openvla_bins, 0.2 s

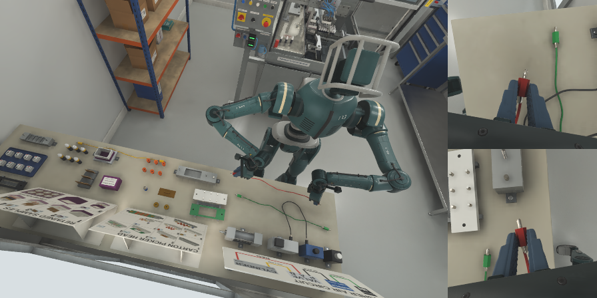R 66 132 1102, -52 41 75, 4 -86 51, 15. L 484 273 1067, 25 69 68, -54 68 -49, 15. Base. Camera 1099, 10 -51 -85

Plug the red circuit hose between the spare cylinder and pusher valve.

124 142 110 135 100 83 0 114 132 115 121 147 167 0 128 128 128
